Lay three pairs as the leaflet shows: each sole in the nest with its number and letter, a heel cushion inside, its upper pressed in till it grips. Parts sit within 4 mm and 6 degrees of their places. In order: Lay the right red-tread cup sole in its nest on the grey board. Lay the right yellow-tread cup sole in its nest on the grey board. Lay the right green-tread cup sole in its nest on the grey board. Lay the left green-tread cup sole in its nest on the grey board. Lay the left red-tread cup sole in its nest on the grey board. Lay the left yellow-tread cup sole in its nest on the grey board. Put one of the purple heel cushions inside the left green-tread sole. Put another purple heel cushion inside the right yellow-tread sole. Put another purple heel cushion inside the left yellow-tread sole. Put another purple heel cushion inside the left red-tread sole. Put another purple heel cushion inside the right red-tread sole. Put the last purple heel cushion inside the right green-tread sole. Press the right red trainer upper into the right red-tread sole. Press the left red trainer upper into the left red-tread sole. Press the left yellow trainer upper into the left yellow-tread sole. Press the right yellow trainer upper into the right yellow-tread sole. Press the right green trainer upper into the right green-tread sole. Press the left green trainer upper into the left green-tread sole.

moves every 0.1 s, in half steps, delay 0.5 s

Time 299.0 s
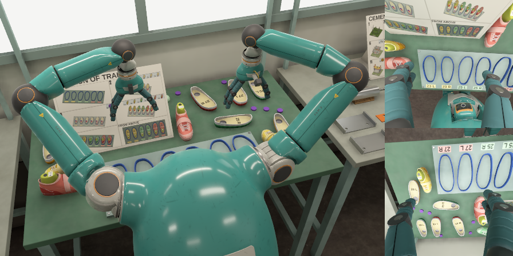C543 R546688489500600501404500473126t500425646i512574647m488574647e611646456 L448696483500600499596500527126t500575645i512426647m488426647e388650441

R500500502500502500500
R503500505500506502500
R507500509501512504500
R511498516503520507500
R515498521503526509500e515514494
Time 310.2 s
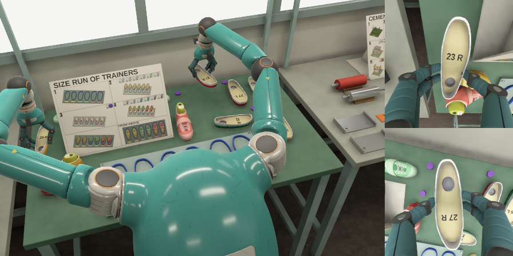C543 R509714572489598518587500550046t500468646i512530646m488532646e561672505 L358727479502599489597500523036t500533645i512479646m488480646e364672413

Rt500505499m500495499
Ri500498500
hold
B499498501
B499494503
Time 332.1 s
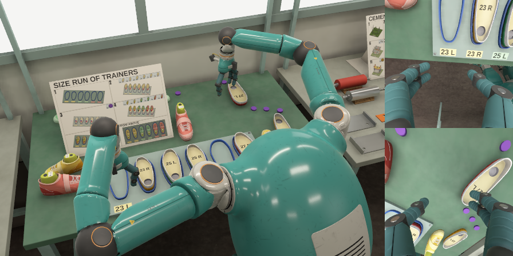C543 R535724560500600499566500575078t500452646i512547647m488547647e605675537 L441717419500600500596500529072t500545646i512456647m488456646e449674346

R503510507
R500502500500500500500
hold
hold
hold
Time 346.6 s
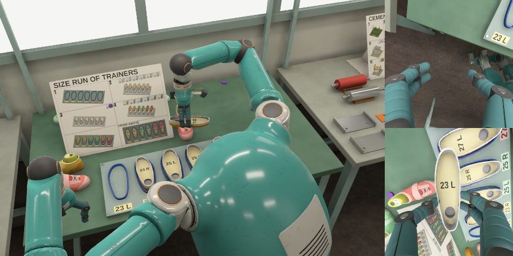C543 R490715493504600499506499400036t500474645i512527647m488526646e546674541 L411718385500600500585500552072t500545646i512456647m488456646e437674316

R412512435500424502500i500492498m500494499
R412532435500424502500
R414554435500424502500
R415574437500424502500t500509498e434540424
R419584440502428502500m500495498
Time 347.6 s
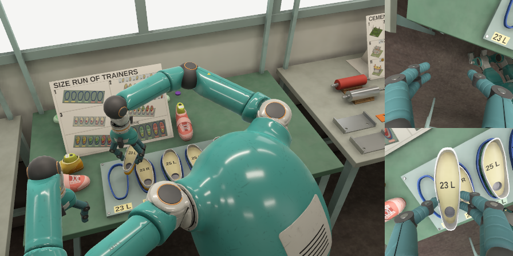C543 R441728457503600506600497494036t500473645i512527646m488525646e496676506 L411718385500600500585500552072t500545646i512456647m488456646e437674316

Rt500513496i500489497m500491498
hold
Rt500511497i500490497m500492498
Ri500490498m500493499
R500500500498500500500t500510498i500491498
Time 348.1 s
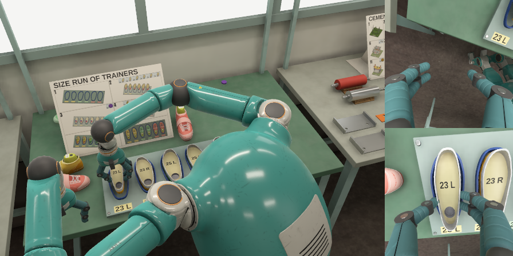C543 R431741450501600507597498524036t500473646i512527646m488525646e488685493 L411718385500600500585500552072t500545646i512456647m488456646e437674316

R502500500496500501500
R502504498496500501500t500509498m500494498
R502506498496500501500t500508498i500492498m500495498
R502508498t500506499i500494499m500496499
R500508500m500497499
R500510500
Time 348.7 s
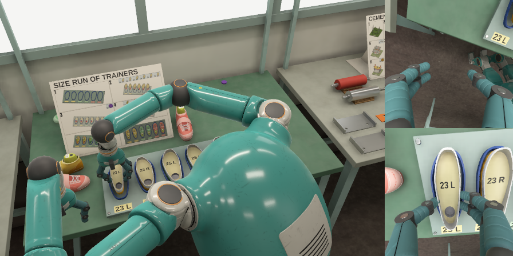C543 R431741449500600506597498524036t500473645i512527646m488525647e488685494 L411718385500600500585500552072t500545646i512456647m488456646e437674316

R500508500t500506498
R500504500
Rt500504499i500496499m500497500
Rt500502500i500498500m500499500
Rt500499500i500501500m500501500
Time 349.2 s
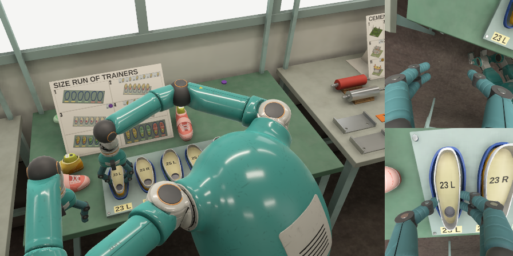C543 R432743449499600503597500524037t500472646i512527646m488526646e489687495 L411718385500600500585500552072t500545646i512456647m488456646e437674316

R500498500t500498500i500502500m500502500
Rt500497500i500503500m500503500
R500494500t500497500i500504500m500504500
R500484502t500488500i500511500m500512500
R501462508496500499500i500512500m500512500
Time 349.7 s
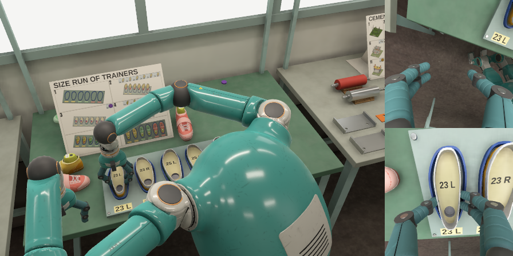C543 R432744449499600503597500524039t500471646i512528647m488526647e489687495 L411718385500600500585500552072t500545646i512456647m488456646e437674316

R502442511494500499500t500491499i500508500
R502424511496500499500e507454505
R501414506
R500418502
R498432500m500501500
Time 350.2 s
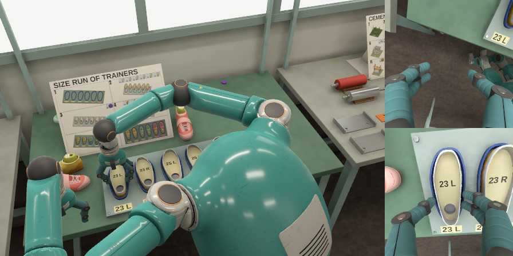C543 R432741449499600503597500524055t500463646i512536647m488534647e489686495 L411718385500600500585500552072t500545646i512456647m488456646e437674316

R500456500
R500480500
R500492500
R500498500
hold
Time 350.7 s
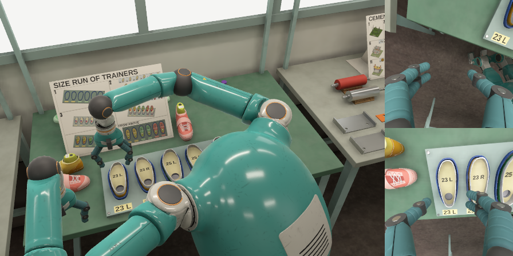C543 R432720451500600500597500524067t500457645i512541647m488541647e491676496 L411718385500600500585500552072t500545646i512456647m488456646e437674316

hold
Rt500499501i500502500m500502500
Rt500491503i500510502m500510502
Rt500479503i500521502m500518502
Rt500475500i500524500m500528500
Rt500479498i500523498m500520499
Rm500515498
Rt500493498
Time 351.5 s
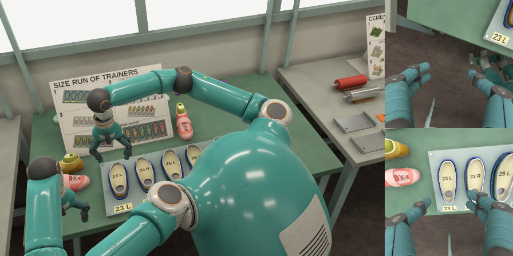C543 R432716451500600500597500524068t500457645i512542647m488542647e491672495 L411718385500600500585500552072t500545646i512456647m488456646e437674316

Rm500504499
hold
R500498500t500510500i500492500m500492500
R500496500t500512500i500488500m500488500
R500490500t500512500
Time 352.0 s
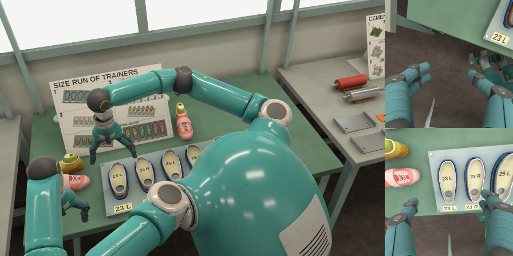C543 R432716451500600500597500524125t500429647i512572647m488570648e491672495 L411718385500600500585500552072t500545646i512456647m488456646e437674316

R500486500t500508499i500490499m500490499
R502486502t500506499i500490499m500490499
R503492505500502500500t500505500i500489500m500489500
R514498514498510500500t500506500i500488500m500488500
R530500529498520500500t500507500i500487497m500488497
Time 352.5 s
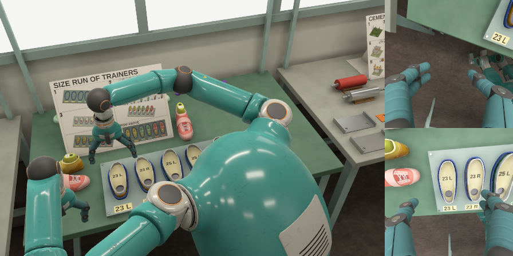C543 R432715451500600500597500524115t500434646i512566647m488566647e491672495 L411718385500600500585500552072t500545646i512456647m488456646e437674316

R547500546498532500500t500507500i500488493m500488493e536496565
R562500563498542500500t500508500i500487487m500487487e550492579
R573500575498548500500t500508498i500488487m500488487
R578500582498552498500t500509495i500489491m500489491
R577500584498554498500t500509491i500497496m500497496
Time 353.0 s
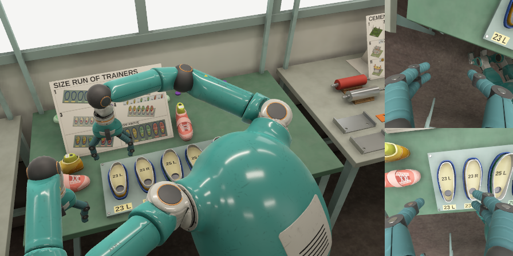C543 R434713452500600500598500521090t500444646i512551647m488551647e492671496 L411718385500600500585500552072t500545646i512456647m488456646e437674316

R577498584498554500500t500510487i500498498m500498498
R575500586498554500500t500511488i500497499m500497499e594500568
R573500585498556500500t500509493e600494559
R571500585498554500500t500504500i500499500m500499500e601494549
R571500587498554500500t500497504i500497499m500497499
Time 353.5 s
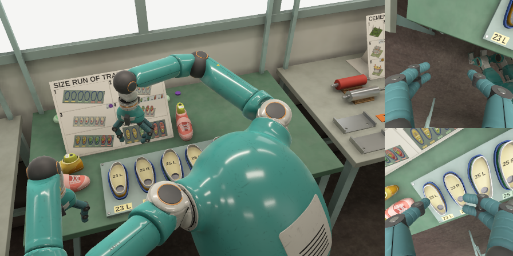C543 R451713470499600498598501481057t500456644i512530632m488530632e507671518 L411718385500600500585500552072t500545646i512456647m488456646e437674316

R570500589498554498500t500499499i500499500m500499500
R568498590500554500500t500501498
R566500590500554500500
R564502590500554500500t500503499e600494507
R562500591500552502500
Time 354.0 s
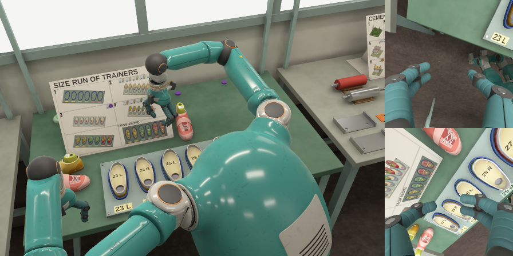C543 R471712494496600497576501435039t500471630i512527630m488527630e533671536 L411717385500600500585500552072t500545646i512456647m488456646e437674316

R561498593500552502500
R561500593500554500500t500501500
R559500595502554500500
R557500597502554502500
R557500597502554502500
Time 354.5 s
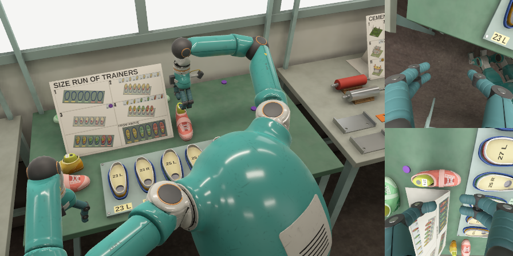C543 R490713518494600498533500406038t500471630i512526630m488526630e562672543 L411718385500600500585500552072t500545646i512456647m488456646e437674316

R555500596502554500500
R555500598502554500500
R553506598502554500500
R550516600504554501500
R550536600504554501500e511502496
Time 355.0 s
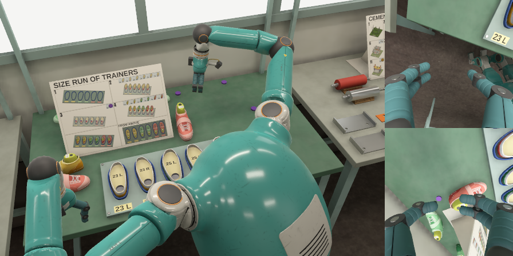C543 R506713545492600501483499402036t500472630i512526630m488526630e583672540 L411718385500600500585500552072t500545646i512456647m488456646e437674316

R548558599504554501500
R546574601504552501500
R544586599504550501500
R538582587504546501500
R529572570502536500500
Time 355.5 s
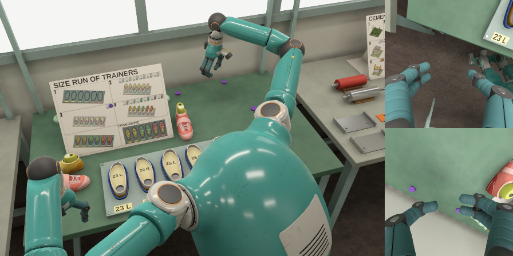C543 R521714572492600506436500423036t500472630i512526630m488526630e591673538 L411718385500600500585500552072t500545646i512456647m488456646e437674316

R518552548502524500500
R508530526502514500500
R503512509502506500500
R500504502
hold
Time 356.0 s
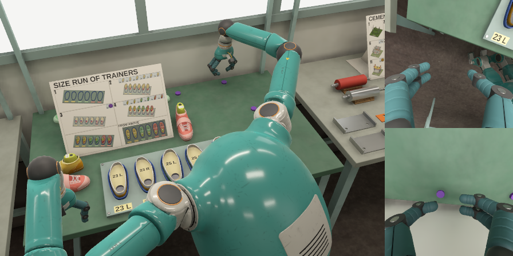C543 R534734599496599511407500462036t500472630i512526630m488526630e589678540 L411718385500600500585500552072t500545646i512456647m488456646e437674316

R500500500
hold
hold
R500504498
R498512498
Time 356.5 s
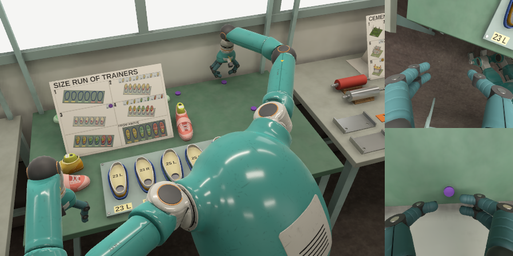C543 R536741606497599512403500474036t500472630i512526630m488526630e586682541 L411718385500600500585500552072t500545646i512456647m488456646e437674316

R498520498
R500530500
R500538500
R500540500
R500534500
R500524498t500508500i500492500m500492500
R500512500t500512500i500488500m500488500
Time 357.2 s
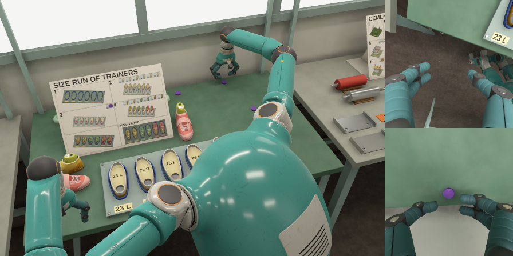C543 R536744605497599512403500474036t500472630i512526630m488526630e586682542 L411718385500600500585500552072t500545646i512456647m488456646e437674316

R502508500t500511500i500489501m500488500
Rt500508500i500496501m500495500
Rt500495500i500501501m500499500
Rt500497498i500499499m500498498
R504506501
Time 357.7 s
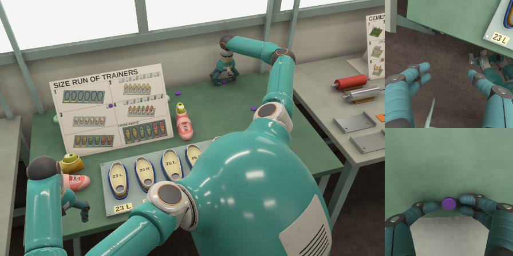C543 R536753606497599512403500474034t500474630i512524630m488525630e586685542 L411718385500600500585500552072t500545646i512456647m488456646e437674316

R504502501t500501499i500497500m500497499e498492498
R502488498
R501468496500502500500
R493446483500506500500m500498500
R484428461500512498500i500498500
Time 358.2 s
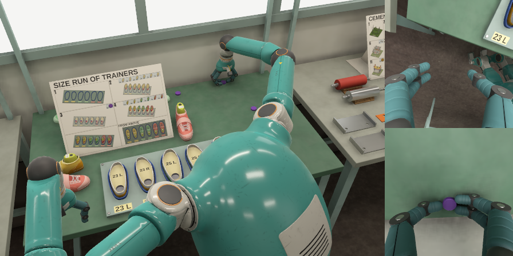C543 R536753605496599512403500474021t500480630i512518630m488517631e586685542 L411718385500600500585500552072t500545646i512456647m488456646e437674316

R473420433499520496500t500502500
R465422405499528494500
R458436388497534493500i500498499m500497499
R455452381497536493500t500502499i500497499
R455472379495538493500e486484502
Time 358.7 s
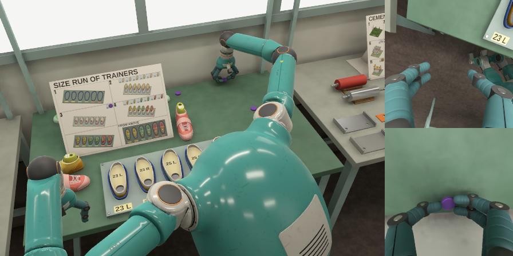C543 R536747604497599512403500476019t500480629i512516630m488515631e587682541 L411718385500600500585500552072t500545646i512456647m488456646e437674316

R454488377495538495500
R454496377495538495500
R454500377493538495500
R454500377493538495500
R454502377493538495500e441498512
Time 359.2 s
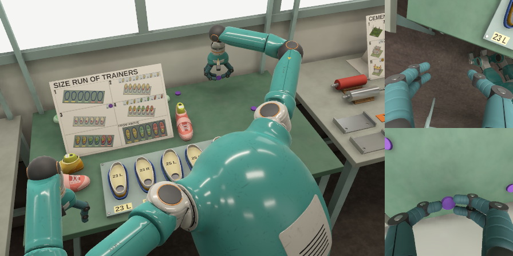C543 R526728578505599511400505502018t500480629i512515630m488515631e590675539 L411718385500600500585500552072t500545646i512456647m488456646e437674316

R456500377493538495500e436492509
R455500379492538497500
R455500379492538497500
R455500379492538497500
R455500379492538499500
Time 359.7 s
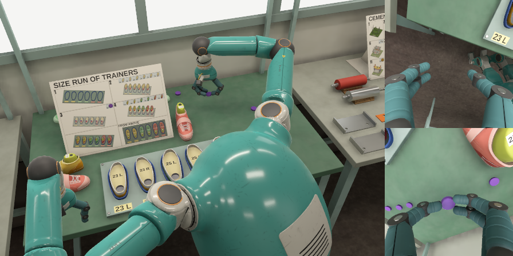C543 R514726544512599504408510537018t500480629i512515630m488515631e581674541 L411718385500600500585500552072t500545646i512456647m488456646e437674316

R455500379492538499500e416492490
R457500379492538499500e414490484
R457500379494538499500e412492479
R455508381494538499500e411490473
R457524381492538501500
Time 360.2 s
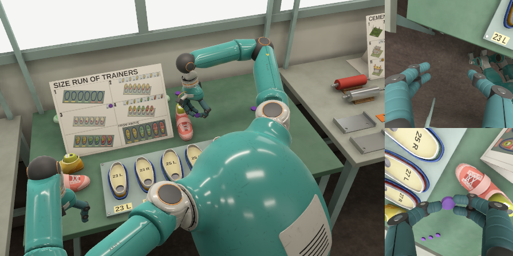C543 R502727510516598493426516565018t500480629i512515630m488515631e561673543 L411718385500600500585500552072t500545646i512456647m488456646e437674316

R462540390492536501500
R467556407494530501500
R476554435496522501500
R488538465498512502500
R494518487
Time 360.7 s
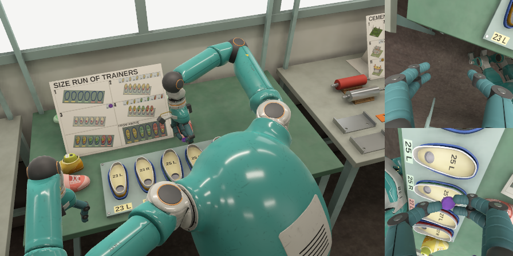C543 R490727477513598483453521586018t500480629i512515630m488515631e537671538 L411717385500600500585500552072t500545646i512456647m488456646e437674316

R499508496498502502500
R498502500
hold
hold
R500500502
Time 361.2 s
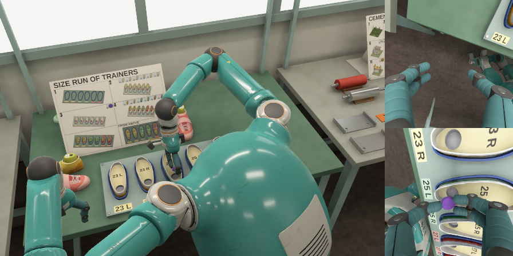C543 R482739455508597476474525593018t500480629i512515630m488515631e520676530 L411718385500600500585500552072t500545646i512456647m488456646e437674316

R499502504
R497508506
R497512506
R500516502
R500518500
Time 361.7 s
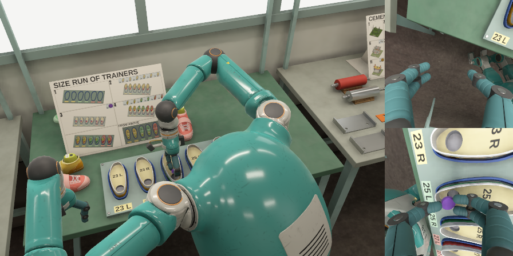C543 R482740454507597475475526593018t500480629i512515630m488515631e519677530 L411718385500600500585500552072t500545646i512456647m488456646e437674316

R500518500
R500514500
R500508500
R500504500t500501500i500498499m500498499
Ri500499500m500499500
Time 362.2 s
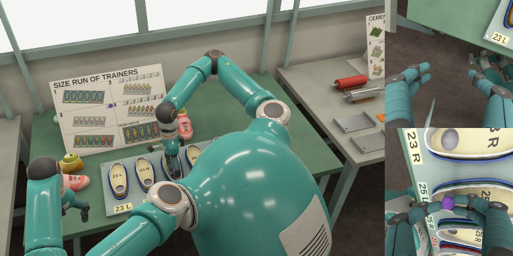C543 R481743455507597475475526593018t500480629i512515630m488515631e520678531 L411718385500600500585500552072t500545646i512456647m488456646e437674316

R500498500t500499500i500501500m500501500
R500490500t500498500i500502500m500502500
R500480502t500496500i500504500m500504500
R505458509t500496500i500506500m500506500
R513436516502500500500t500499500i500504500
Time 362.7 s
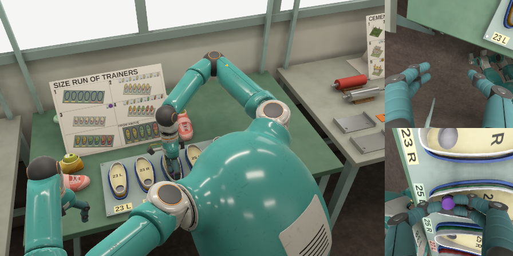C543 R481746455507597475475526593018t500480629i512515630m488515631e519680531 L411718385500600500585500552072t500545646i512456647m488456646e437674316

R531428536504500501500t500496500i500507500m500508500e552452519
R547432557504500501500t500497500i500506500m500506499e577456527
R564454576506500501500e603472538
R577478588506500501500e620490536
R580492592506500501500m500501500e631500530
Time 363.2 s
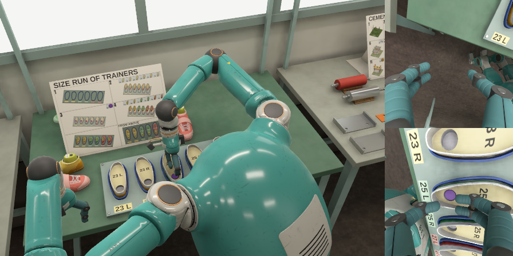C543 R482739456507597475475526593026t500476630i512519631m488519631e521677531 L411718385500600500585500552072t500545646i512456647m488456646e437674316

R580498592508500501500e637500519
R580500592508500499500
R580500592508500499500
R580500594508500501500
R580500594508500501500
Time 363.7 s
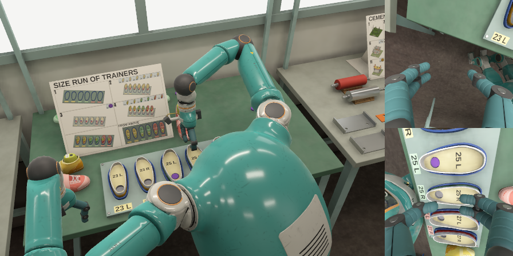C543 R498726475505598480475521595036t500473629i512526631m488526630e544668539 L411718385500600500585500552072t500545646i512456647m488456646e437674316

R580500592508500501500
R580500592508500501500
R580500594508500499500
R580500594508500499500
R580504592508498501500e569500441
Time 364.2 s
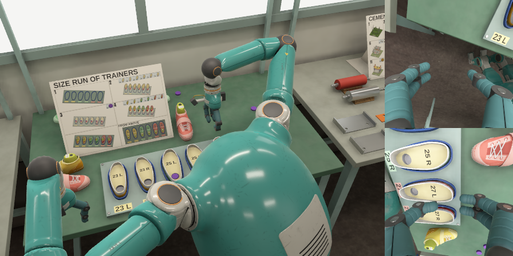C543 R520726501503599486475514596036t500473629i512526631m488526630e583670540 L411718385500600500585500552072t500545646i512456647m488456646e437674316

R580510592508498501500
R578528592508500501500
R576550590508500501500
R564564576508500501500
R551564559e510502489
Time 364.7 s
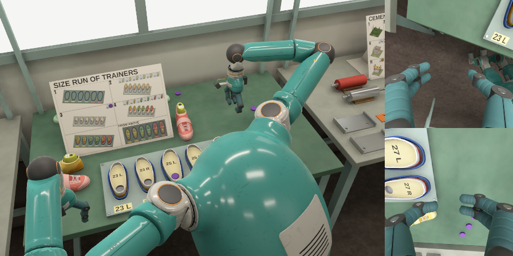C543 R542726527502600493475507597036t500473629i512526631m488526630e613669524 L411718385500600500585500552072t500545646i512456647m488456646e437674316

R531546536
R513524518504498501500
R505510507
hold
hold
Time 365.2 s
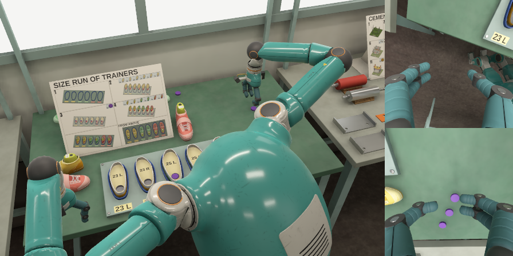C543 R562738550500600499475501597036t500473629i512526631m488526630e624668512 L412718385500600500585500552072t500545646i512456647m488456646e437674316

hold
R498502498
R498506498500502500500
R498514498
R498524498
R498532498
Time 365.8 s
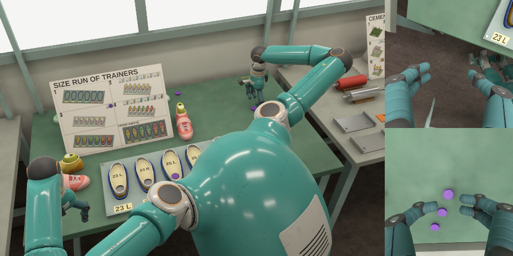C543 R566743554500600500474500597036t500473629i512526631m488526630e625668512 L411718385500600500585500552072t500545646i512456647m488456646e437674316

R500536500
R500532500
R500526500t500505500i500496500m500496500
R500516498t500513500i500488500m500488500
R500508500i500488500m500488500
